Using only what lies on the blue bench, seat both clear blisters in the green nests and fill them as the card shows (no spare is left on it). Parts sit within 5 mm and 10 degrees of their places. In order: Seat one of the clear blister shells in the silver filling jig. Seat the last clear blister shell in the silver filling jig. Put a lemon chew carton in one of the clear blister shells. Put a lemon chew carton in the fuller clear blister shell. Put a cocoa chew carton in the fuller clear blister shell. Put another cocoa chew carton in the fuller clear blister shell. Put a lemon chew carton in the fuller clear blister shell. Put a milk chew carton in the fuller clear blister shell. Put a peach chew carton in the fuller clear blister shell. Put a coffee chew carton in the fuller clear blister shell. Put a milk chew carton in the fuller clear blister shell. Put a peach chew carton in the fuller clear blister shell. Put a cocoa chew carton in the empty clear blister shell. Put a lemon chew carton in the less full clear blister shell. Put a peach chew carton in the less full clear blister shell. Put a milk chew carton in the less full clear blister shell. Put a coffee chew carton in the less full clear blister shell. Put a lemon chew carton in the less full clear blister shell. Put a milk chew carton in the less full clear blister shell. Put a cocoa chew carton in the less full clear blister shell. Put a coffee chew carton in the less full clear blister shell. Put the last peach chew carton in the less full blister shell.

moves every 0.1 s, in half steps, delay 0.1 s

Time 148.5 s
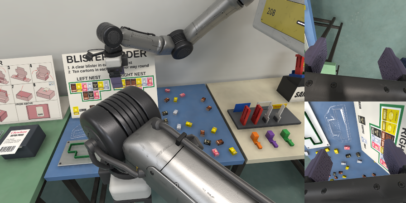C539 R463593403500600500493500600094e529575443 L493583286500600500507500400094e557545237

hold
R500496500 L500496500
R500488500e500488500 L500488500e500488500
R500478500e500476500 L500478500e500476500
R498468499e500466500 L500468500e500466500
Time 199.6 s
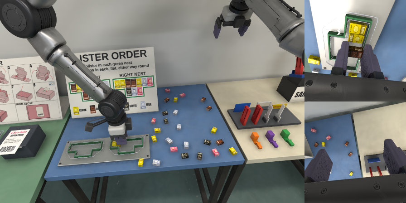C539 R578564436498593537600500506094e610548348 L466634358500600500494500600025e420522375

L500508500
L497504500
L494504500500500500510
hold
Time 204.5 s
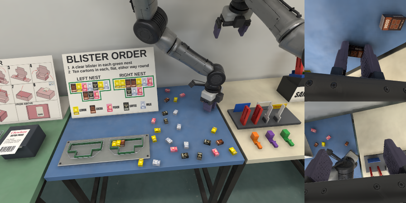C539 R578564436498593537600500506094e610548348 L563641406500600500573500568025e499544414

L500498500
L500484500500498500495
L497470500500494500500
L482464493500488500500
L464466480500484500500
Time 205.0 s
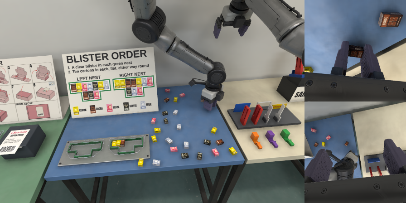C539 R579564436498593537600500506094e610548348 L563638406500600500572500569025e497543415

L441474468500480500500
L423484461499478502500e420500493
L411492454499478502500e415500483
L408498451500478500500e413500473
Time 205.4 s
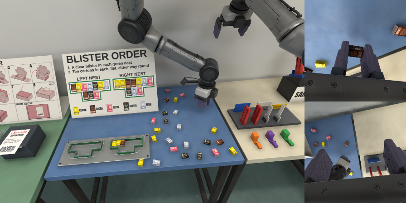C539 R579564436498593537600500506094e610548348 L552631401500600500562500579025e483543415

L406502450500478500500
L405502451500478500500
L407500453500478500500
L407500453500478500500
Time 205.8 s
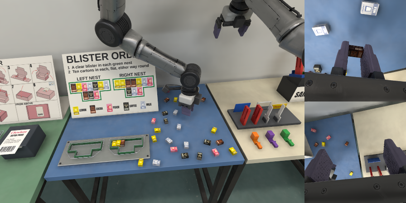C539 R579564436498593537600500506094e610548348 L532631390500600500548500588025e464543408

L405500451500478500500
L405500451500478500500e423476458
L408500451500478500500
L408502454500478500500
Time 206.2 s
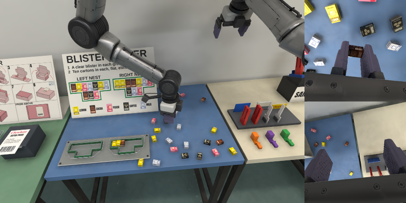C539 R578564436498593537600500506094e610548348 L512631380500600500533500594025e447539398

L405502451500476500500
L405500451500476500500
L407500453500478500500e440462457
L410500455500478500500e447462461
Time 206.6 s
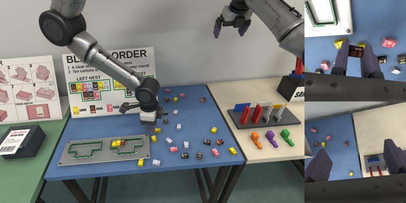C539 R579564436498593537600500506094e610548348 L495631371500600500518500598025e432532387

L418502457500478500500e455466460
L430506462500478500500e467472464
L451512474500482500500
L468514486500486500500
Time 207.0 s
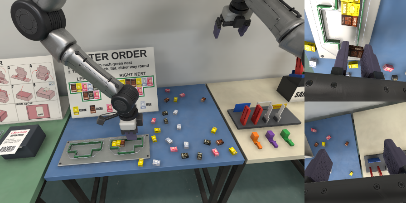C539 R578564436498593537600500506094e610548348 L475632361500600500500500600025e423525379

L484510494
hold
hold
hold
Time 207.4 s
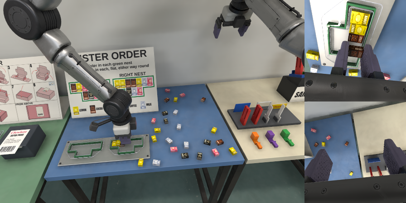C539 R578564436498593537600500506094e610548348 L470634358500600500494500600025e422524377

hold
L501506498
L500512497
L500512497
L500510500
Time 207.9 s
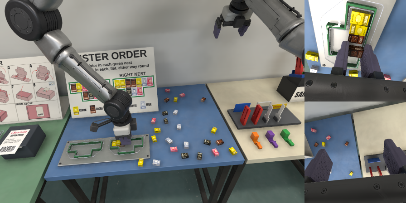C539 R578564436498593537600500506094e610548348 L470635358500600500494500600025e423525377

L497508500
L496504499500498500510
hold
hold
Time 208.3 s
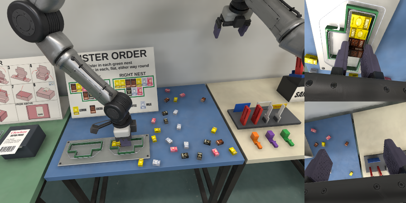C539 R579564436498593537600500506094e610548348 L470637358500600500494500600025e423526376

hold
hold
L506492502500498500500
L517484504500494500497
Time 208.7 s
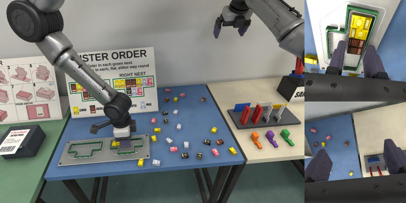C539 R579564436498593537600500506094e610548348 L470637358500600500493500600035e423526376

L538480508500492500500
L558482512500490500500
L580490517500488500500
L591498519500488500500e545540512
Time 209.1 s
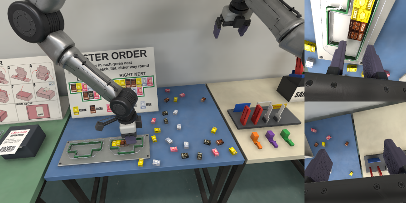C539 R578564436498593537600500506094e610548348 L477633360500600500488500599032e424527377

L590506518500488500500e551542514
L575512516500490500500
L552516510500490500500
L533516507500492500500
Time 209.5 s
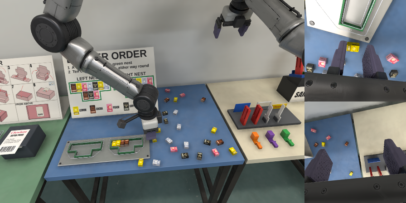C539 R579564436498593537600500506094e610548348 L495634364500600500479500598032e434535379

L516510503
hold
L500500500
hold
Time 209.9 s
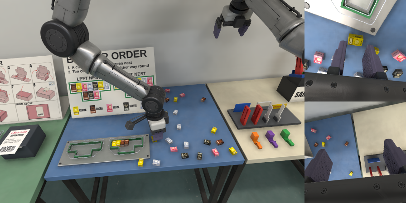C539 R579564436498593537600500506094e610548348 L500636365500600500476500597032e438538379

L502502501
L498512499500498500500
L498520496500496500500
L498522496
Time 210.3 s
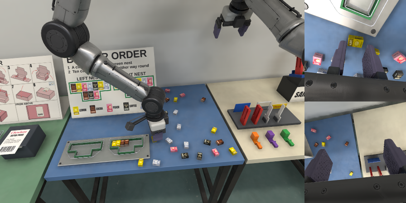C539 R578564436498593537600500506094e610548348 L500638364500600500475500597032e439538378

L498516499
L499510502
hold
hold
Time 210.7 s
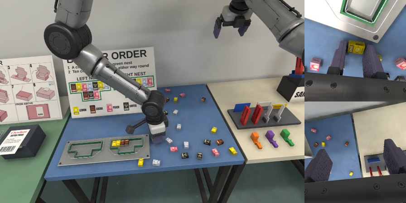C539 R578564436498593537600500506094e610548348 L499641364500600500474500597032e440539378

L500500500500500500489
hold
hold
hold
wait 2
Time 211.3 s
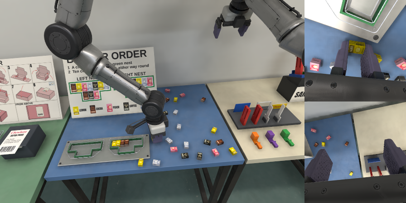C539 R578564436498593537600500506094e610548348 L499641364500600500474500597025e440539378

L500496500
L501484498500500500495
L497470497500502500500
L483464496500508500500
L464466493501512498500
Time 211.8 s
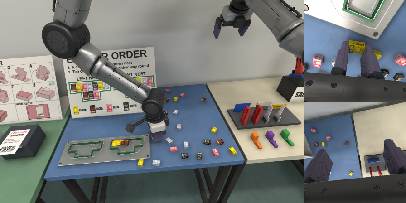C539 R579564436498593537600500506094e610548348 L499637364500600500475500597025e438538378

L444474489501512498500e454466505
L428482483500514500500
L428494483500514500500
L435504484500514500500
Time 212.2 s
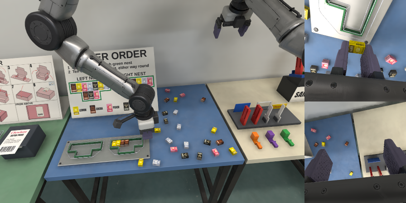C539 R579564436498593537600500506094e610548348 L488632362500600500484500599025e429531378

L452510488500512500500
L470512493500510500500
L485510496
hold
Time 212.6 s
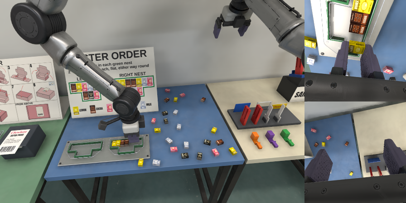C539 R578564436498593537600500506094e610548348 L478633359501600500493500600025e425527377

hold
hold
L500506500
L498512499
L500514497
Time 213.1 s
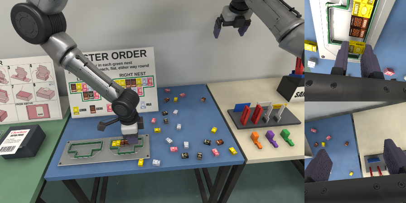C539 R578564436498593537600500506094e610548348 L477634359500600500493500600025e425527377

L498510499
L497506500
L496504502500502500510
L497502500
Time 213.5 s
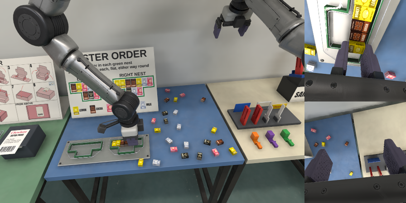C539 R579564436498593537600500506094e610548348 L477636359501600500493500600025e426528376

hold
hold
hold
hold
